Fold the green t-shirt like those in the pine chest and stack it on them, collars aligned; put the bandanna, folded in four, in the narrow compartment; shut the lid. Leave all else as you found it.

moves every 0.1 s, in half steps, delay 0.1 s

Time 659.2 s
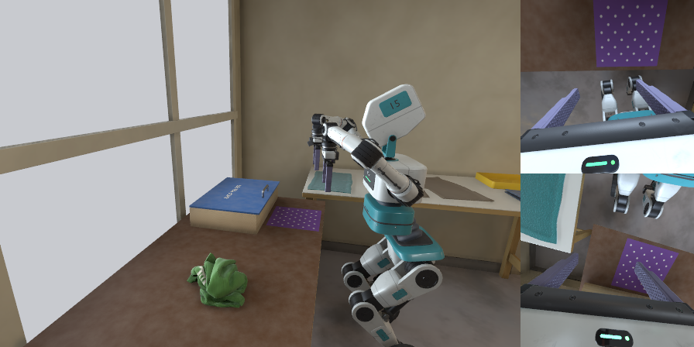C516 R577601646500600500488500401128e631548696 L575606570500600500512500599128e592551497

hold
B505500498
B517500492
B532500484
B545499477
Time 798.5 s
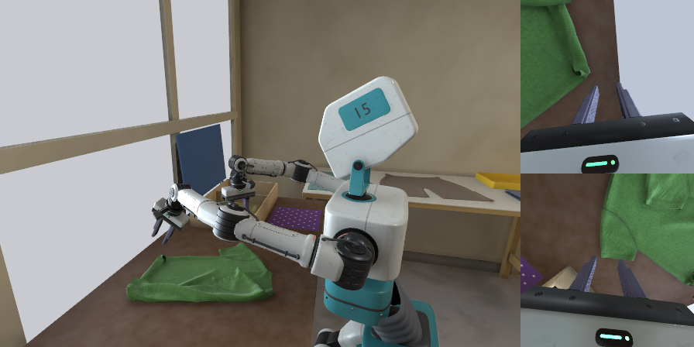C516 R476634520500600500414500449048e542583552 L398639502453583531418446520040e479584425

hold
R500500500500498500500 L500500500
R500500500
hold
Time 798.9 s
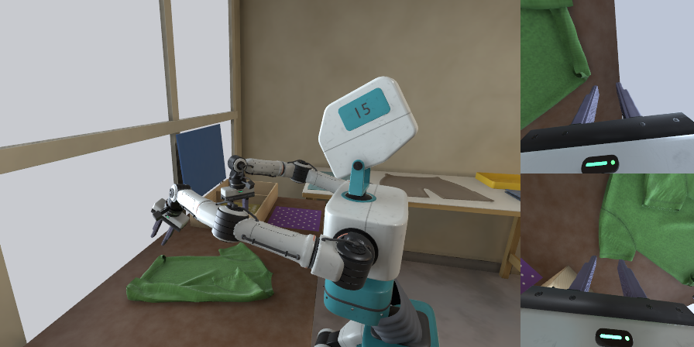C516 R475634520500600500414500448048e542583551 L398639502453583531418446519040e479584424

hold
L516500488490512502504
L529502475483524506508
L532500470479528507500
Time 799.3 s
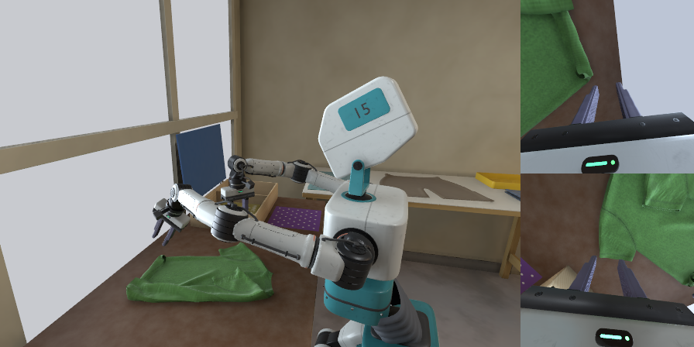C516 R475634520500600500414500448048e542583551 L401639500454584529420446527040e478583422

L531502473479528507512
L529504475479528507500
L527504475479526507504
L524502478479526505500
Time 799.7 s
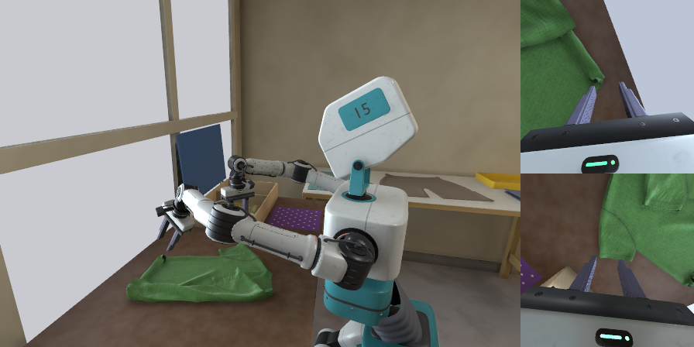C516 R475634520500600500414500448048e542583551 L407639494455585526432448551056e477579413

L520502479479528505504
L518504480479528505500
L518504481479526507504
L516504482479526507500
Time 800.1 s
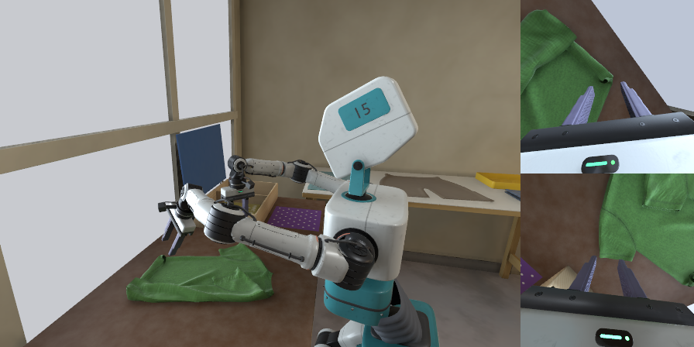C516 R475634520500600500414500448048e542583551 L412640490456587521447456572064e477576409

L513506483479528507504
L511506485479528507500
L511506485479526507504
L509506488479526507500
